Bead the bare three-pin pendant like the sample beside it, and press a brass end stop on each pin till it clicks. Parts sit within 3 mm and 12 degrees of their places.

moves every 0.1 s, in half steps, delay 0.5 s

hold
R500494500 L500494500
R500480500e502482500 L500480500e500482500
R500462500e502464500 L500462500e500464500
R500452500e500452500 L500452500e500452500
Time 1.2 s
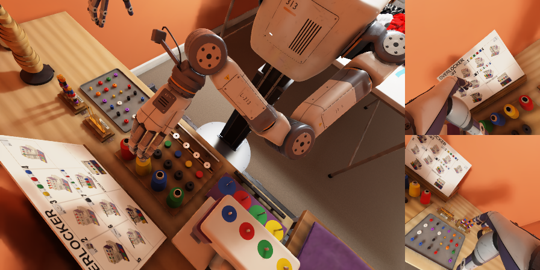C557 R459612420500600500434500425096t515488623i521606624m504606625r487607622l472604602e513504479 L501610317500600500566500575096t515512623i521394624m504394625r487393622l472396602e588604321

R502454500e498454500 L502454500e500454500
R500464500e494460499 L500464500e502460500
R500482500e494476499 L500480500
hold
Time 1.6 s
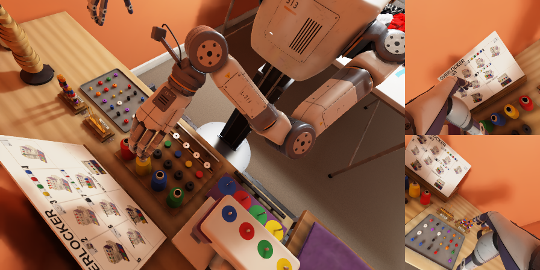C557 R458609420500600500434500425096t515488623i521606624m504606625r487607622l472604602e514503479 L501607317500600500566500575096t515512623i521394624m504394625r487393622l472396602e587603321

hold
hold
hold
hold
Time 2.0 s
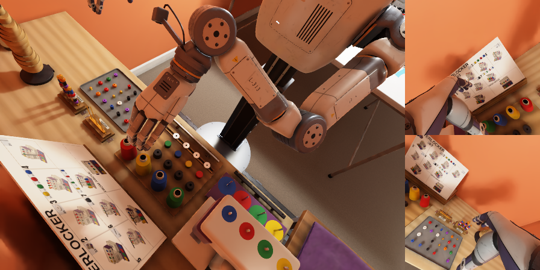C557 R459601420500600500434500425096t515488623i521606624m504606625r487607622l472604602e514494479 L501599317500600500566500575096t515512623i521394624m504394625r487393622l472396602e587594321

L500500500
Ri501500500r500494501l500499500
Ri502500500m501500500r500467498l502482507
Rm502500500r502439474l505451500
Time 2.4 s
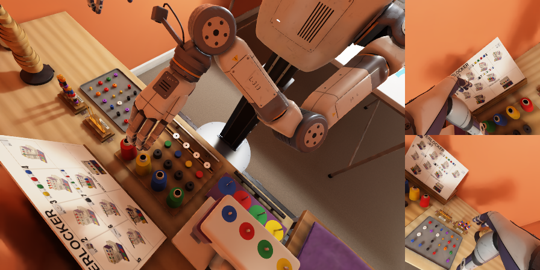C557 R459601420500600500434500425096t515488623i521606624m504606625r487607622l472604602e513493479 L501599317500600500566500575096t515512623i521394624m504394625r487393622l472396602e588593321

Rm502500500r502446453l507438474
Ri501500500r504472453l505458452
Rl503486463
Rl500502483
Rl500501496
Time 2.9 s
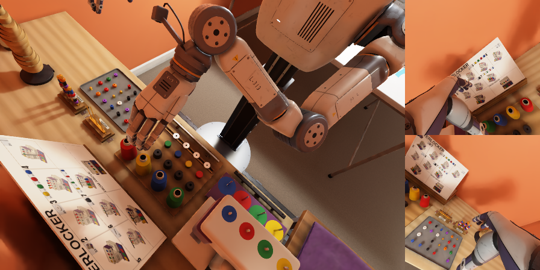C557 R459601420500600500434500425096t515488623i522605624m504606625r487594623l472599605e513493479 L501599317500600500566500575096t515512623i521394624m504394625r487393622l472396602e588593321

Rt500510501i500486501m500489500r500501496l501500497 L504500499
Rt500512501i500485501m500488500 L515500494e515494478
Rt500514501i500488500m500488500 L536500485e534490456
Rt500512500i500489500m500488500 L560498472e559488437
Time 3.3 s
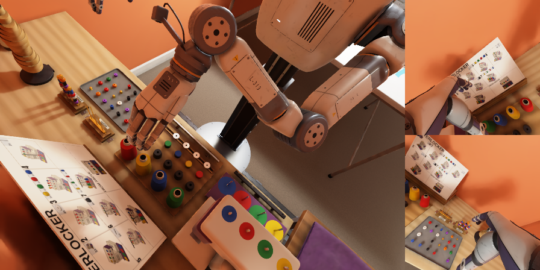C557 R459601420500600500434500425096t515488623i524605624m506606625r490540571l478538565e513493479 L501599317500600500566500575096t515512623i521394624m504394625r487393622l472396602e588593321

Rt500512500i500488500m500488500 L582498463e579484426
Rt500512500i500488500m500488500 L599500457e598478419
Rt500511500i500488500m500488500 L605500456e602488431
Rt500510500i500489500m500488500 L607500456e602502449
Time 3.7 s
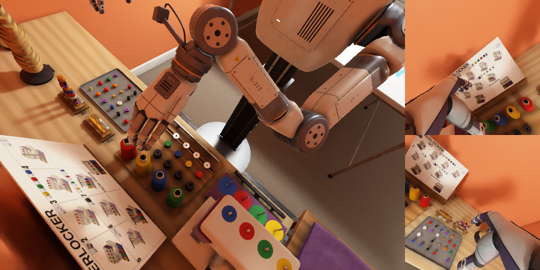C557 R459601420500600500434500425084t515496624i524593626m506597625r490540567l479539560e513493479 L502599316500600500566500575096t515512623i521394624m504394625r487393622l472396602e589592319

Rt500509500i500494500m500489500 L605500456
Rt500508500i500496500m500495500 L605500456
Rt500503500m500497500 L605500454
Rt500499500 L607500454
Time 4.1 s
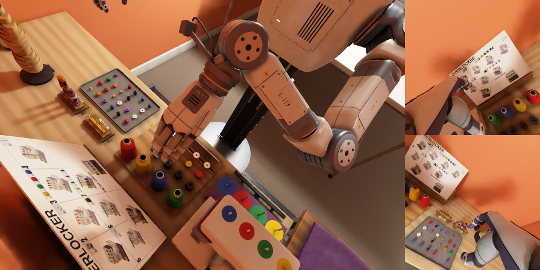C557 R459601420500600500434500425054t515511624i524579626m506583625r490540566l479539560e513493479 L516599310500600500566500575096t515512623i521394624m504394625r487393622l472396602e603589305

Rt500505499i500497499m500496499r500500499l500501499 L607500454
Rt500502500i500500499m500499500r500500499 L605500454
Rt500502500i500501500r500499500 L603500456e620486496
Rr500500501 L605500456
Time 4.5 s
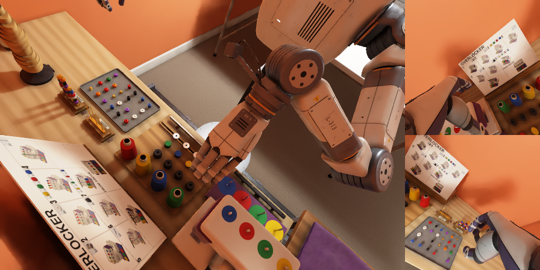C557 R459601420500600500434500425031t515523625i524569626m506569625r490540566l479539560e513493479 L537599301500600500566500575096t515512623i521394624m504394625r487393622l472396602e623591297

L603498456
L595498458
L580500464
L556500477
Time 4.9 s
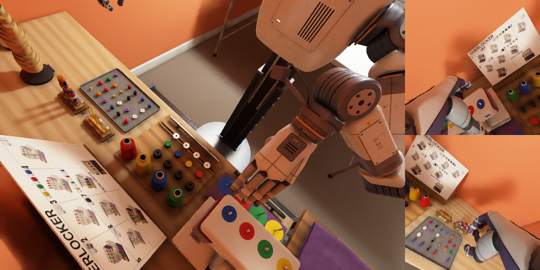C557 R459601420500600500434500425025t515526624i524566625m506566625r490540566l479539559e513493479 L558599292500600500566500575096t515512623i521394624m504394625r487393622l472396602e646592294

L532500486
hold
R498500500
hold
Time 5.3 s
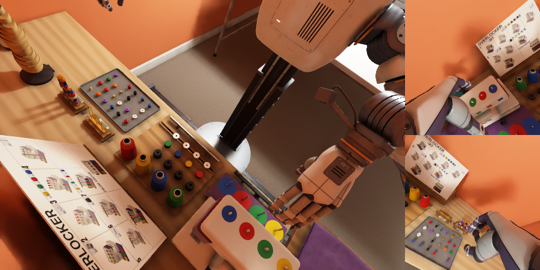C557 R459601420500600500434500425027t515526624i524568625m506567625r490540566l479540559e513493479 L578599283500600500566500575096t515512623i521394624m504394625r487393622l472396602e669587296

L500500500
hold
R500500498
R499500494498498502500
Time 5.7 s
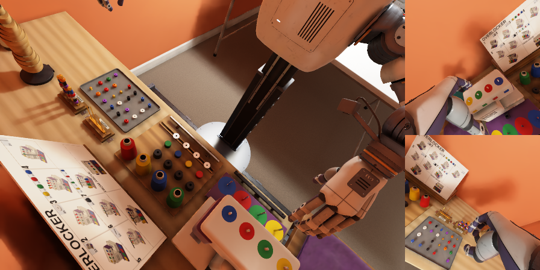C557 R459601420500600500434500425027t515526624i524568625m506567625r490540567l479540559e513493479 L586599280500600500566500575096t515512623i521394624m504394625r487393622l472396602e679584298

R498498488493494505500
R497496481491490509500
R496496473486488512500
R493492465484488516500
R492488458481486520500
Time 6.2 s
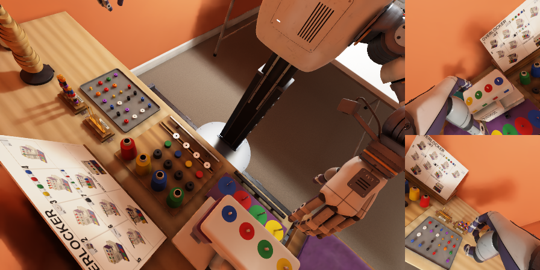C557 R459600420500600500434500425027t515526624i524568625m506567625r490540567l479540559e513493479 L586599280500600500566500575096t515512623i521394624m504394625r487393622l472396602e679584298

R488482452478484525500e483552548
R487478446476484529500e480566556
R488474444475486533500e477576553
R486468442477488537500e475584549
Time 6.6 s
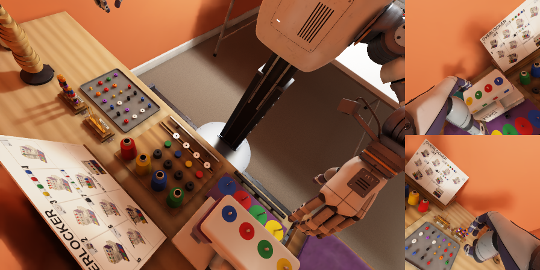C557 R457600415494600492440490421027t515526624i524568625m506567625r490540567l479540559e512496483 L586599280500600500566500575096t515512623i521394624m504394625r487393622l472396602e679584298

R486460438476490539500e474592545
R487454436478492541500e471602536
R489448436480496542500e468610528
R490446438482500542500e466614515
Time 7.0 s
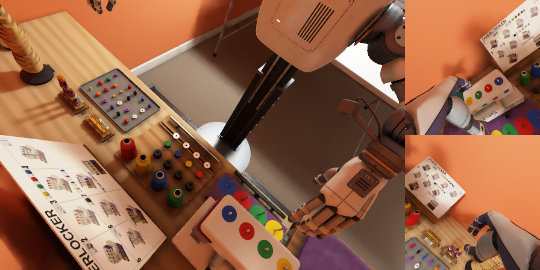C557 R455596405478595477452469418027t515526624i524568625m506567625r490540567l479540559e509506491 L586599280500600500566500575096t515512623i521394624m504394625r487393622l472396602e679584298

R494442439484504542500e464618501
R498440441488506541500e463622489
R502440442493508537500
R508444443498510530500
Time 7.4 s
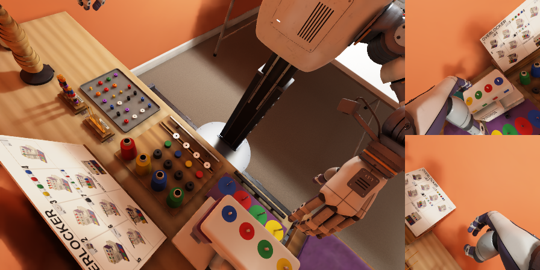C557 R451587392456581461468446422027t515526624i524568625m506567625r490540567l479540559e504523500 L586599280500600500566500575096t515512623i521394624m504394625r487393622l472396602e679584298

R511464447500512512500
R517494450506512487500e463592430
R529528453511508465500
R544548456517500452500
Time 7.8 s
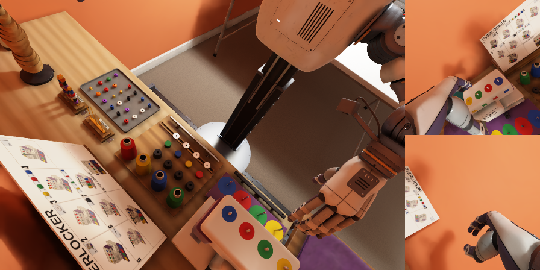C557 R449575380435562456483432429027t515526624i524568625m506567625r490540567l479540559e497546501 L586599280500600500566500575096t515512623i521394624m504394625r487393622l472396602e679584298

R558556458519492448500
R572552459523486451500
R584546463526482455500
R593538466530476460500e478506436
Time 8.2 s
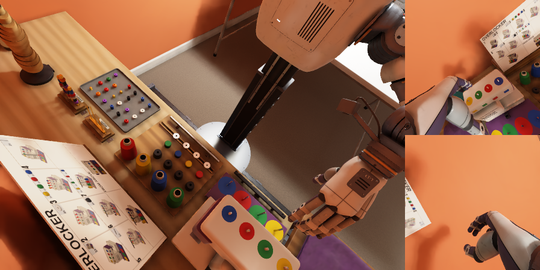C557 R452570370431562462479433429027t515526624i524568625m506567625r490540567l479540559e489567490 L586599280500600500566500575096t515512623i521394624m504394625r487393622l472396602e679584298

R597528473529472466500
R595518481528470472500
R592512488526470475500
R584508493525470477500
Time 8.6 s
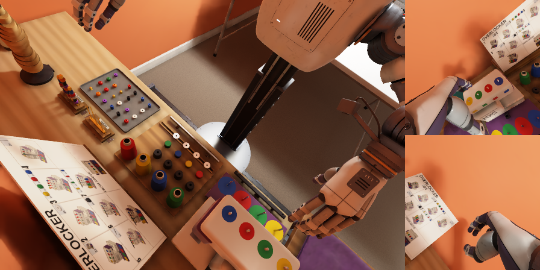C557 R465581362458585469464453419027t515526624i524568625m506567625r490540567l479540559e484575477 L586599280500600500566500575096t515512623i521394624m504394625r487393622l472396602e679584298

R575504498523472481500e492494455
R562500502518474486500e492486467
R554498505515478490500
R542498506513482492500
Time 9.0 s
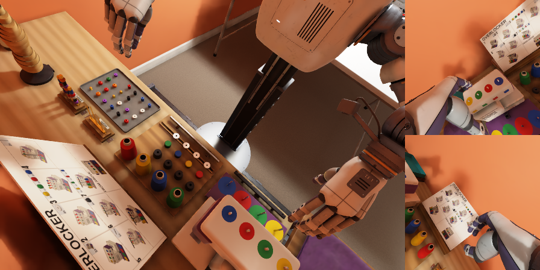C557 R485587357483597482473478406027t515526624i524568625m506567625r490540567l479540559e481577465 L586599280500600500566500575096t515512623i521394624m504394625r487393622l472396602e679584298

R530498504509488495500
R516500502505492497500
hold
hold
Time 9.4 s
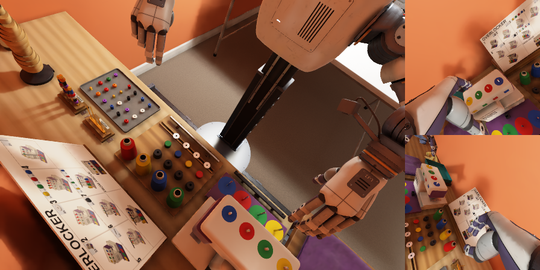C557 R499588358496600494489494401027t515526624i524568625m506567625r490540567l479540559e479576456 L586599280500600500566500575096t515512623i521394624m504394625r487393622l472396602e679584298

hold
B500497500
B500490500
B500479500
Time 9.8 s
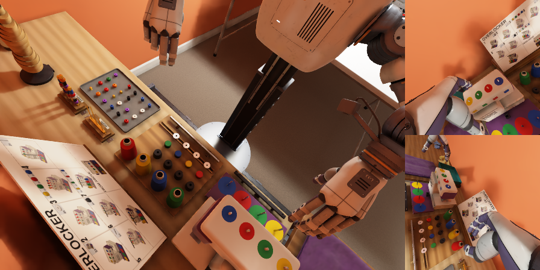C557 R505587359500600500497500400027t515526624i524568625m506567625r490540567l479540559e478575453 L586599280500600500566500575096t515512623i521394624m504394625r487393622l472396602e679584298

B500467500
B499456500
B499448499
B500442499
B500436500
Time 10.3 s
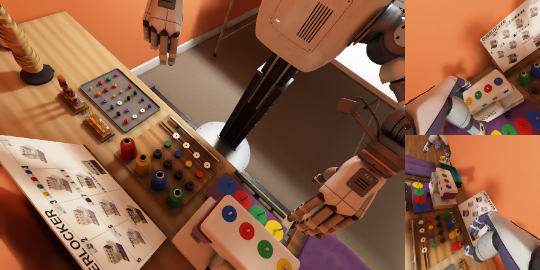C557 R504587359500600500497500400027t515526624i524568625m506567625r490540567l479540559e477575454 L586599280500600500566500575096t515512623i521394624m504394625r487393622l472396602e678584299

B500434500
B499433500
B499435499
R502498502 B500438499
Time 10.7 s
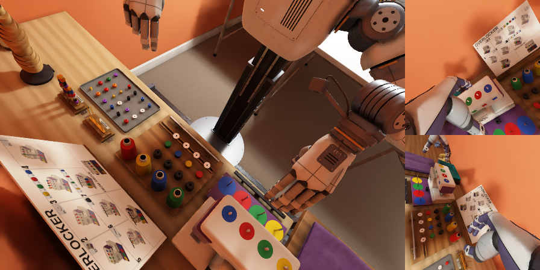C557 R491587371500600500497500400027t515526624i524568625m506567625r490540567l479540559e464575465 L572599292500600500566500575096t515512623i521394624m504394625r487393622l472396602e665584311

B500443500
B500450500
B500458500
B499469500
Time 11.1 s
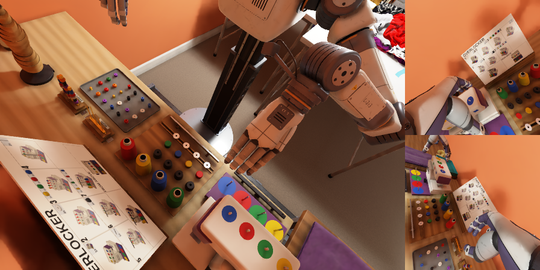C557 R472587387500600500497500400027t515526624i524568625m506567625r490540567l479540559e443575484 L554599308500600500566500575096t515512623i521394624m504394625r487393622l472396602e644584329

B500479500
B501490500
hold
hold
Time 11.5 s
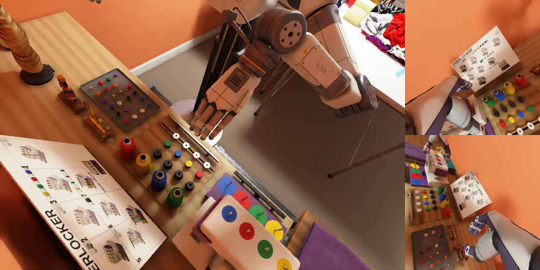C557 R450587407500600500497500400027t515526624i524568625m506567625r490540567l479540559e425575501 L532599328500600500566500575096t515512623i521394624m504394625r487393622l472396602e625584346

hold
hold
hold
hold
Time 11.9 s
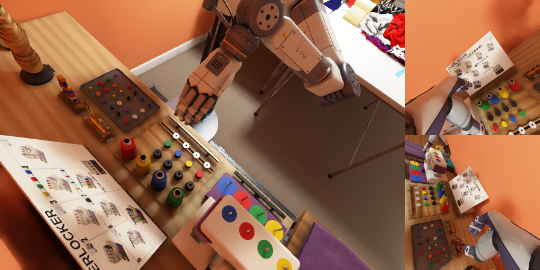C557 R443587414500600499497499400027t515526624i524568625m506567625r490540567l479540559e417575507 L524598335500600500566500575096t515512623i521394624m504394625r487393622l472396602e617584352

hold
hold
hold
hold
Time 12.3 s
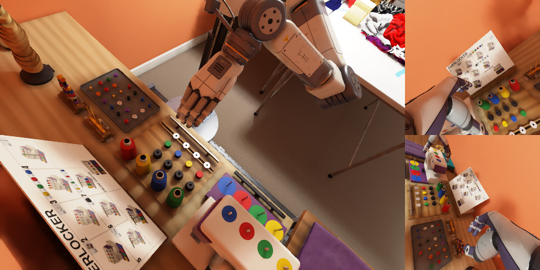C557 R444587413500600500497500400027t515526624i524568625m506567625r490540567l479540559e417575507 L525599334500600500566500575096t515512623i521394624m504394625r487393622l472396602e618584352

hold
R500508500e500506500 L500506500e500506500
R500522500e500522500 L500522500e500522500
R500538500e500538500 L500540500e500538500
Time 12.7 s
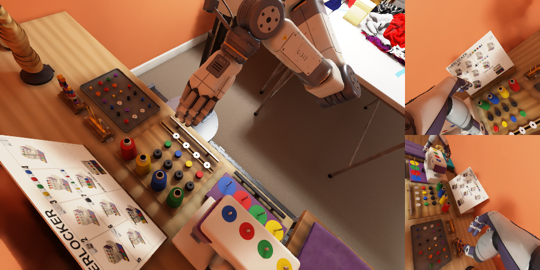C557 R444587413500600500497500400027t515526624i524568625m506567625r490540567l479540559e417575507 L525599334500600500566500575096t515512623i521394624m504394625r487393622l472396602e618584352

R500552500e502548502 L500552500e502548502
R500554500e502548502 L500554500e504548503
R500550500e500546502 L500550500e502546502
R500546500e500546500 L500548500e500544500
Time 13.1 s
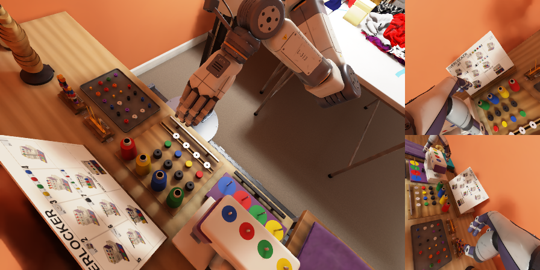C557 R444588413500600500497500400027t515526624i524568625m506567625r490540567l479540559e417575507 L525599334500600500566500575096t515512623i521394624m504394625r487393622l472396602e618584352

R500544500e500546500 L500544500e500544500
R500542500e500544500 L500542500e500542500
R500532500e499538496 L500532500e496540497
R500516500e499524496 L500516500e495526495
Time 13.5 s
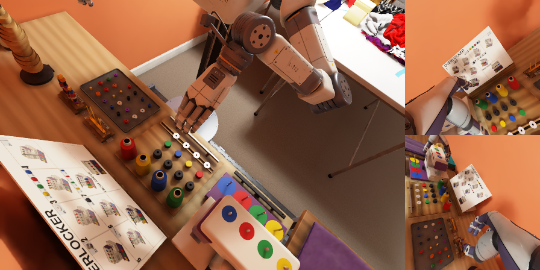C557 R444597413500600500497500400027t515526624i524568625m506567625r490540567l479540559e418584508 L525608334500600500566500575096t515512623i521394624m504394625r487393622l472396602e618593353

hold
hold
hold
R500502500
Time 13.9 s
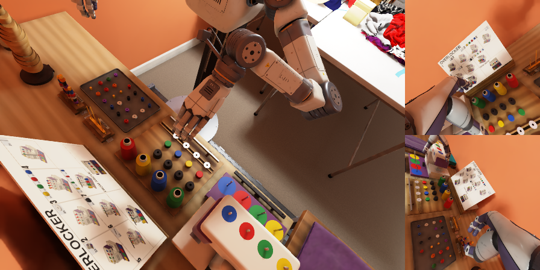C557 R444606413500600500497500400027t515526624i524568625m506567625r490540567l479540559e418593508 L525617334500600500566500575096t515512623i521394624m504394625r487393622l472396602e618601353

hold
R500508500
R500522500
R498546498
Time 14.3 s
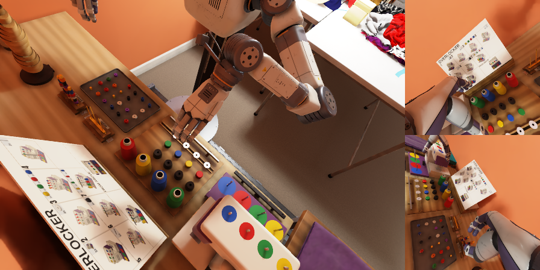C557 R444608413500600500497500400027t515526624i524568625m506567625r490540567l479540559e417596507 L525619334500600500566500575096t515512623i521394624m504394625r487393622l472396602e618605352

R497574495
R493598493
R489614490
R488620486
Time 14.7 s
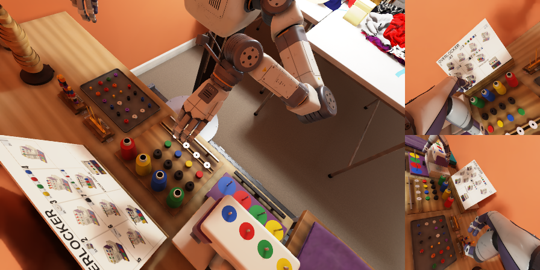C557 R444608413500600500497500400027t515526624i524568625m506567625r490540567l479540559e417596507 L525619334500600500566500575096t515512623i521394624m504394625r487393622l472396602e618605352

R488620486
R488620484
R486620484
R486616484
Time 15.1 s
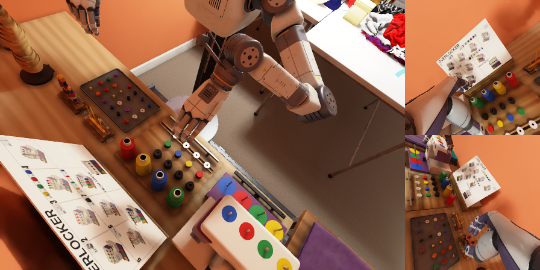C557 R443621413500600500497500400027t515526624i524568625m506567625r490540567l479540559e419601511 L525619334500600500566500575096t515512623i521394624m504394625r487393622l472396602e618605352

R486608484
R487588488
R493562491e509516493
R495534495
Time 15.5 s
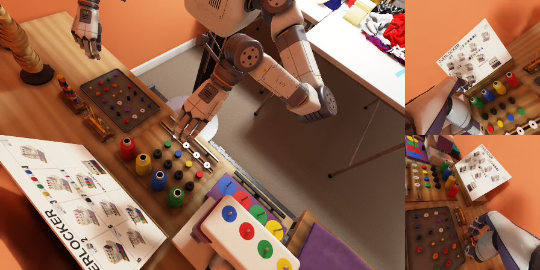C557 R440645410500600500497500400027t515526624i524568625m506567625r490540567l479540559e423610514 L525619334500600500566500575096t515512623i521394624m504394625r487393622l472396602e618605352

R498514498
hold
hold
hold
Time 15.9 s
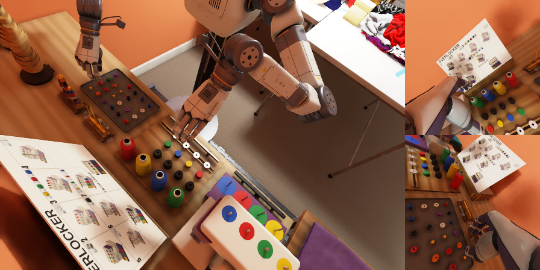C557 R438666407501600500497500400027t515526624i524568625m506567625r490540567l479540559e427618513 L525619334500600500566500575096t515512623i521394624m504394625r487393622l472396602e618605352

R509500493
R522502487
R544504474
R559506464
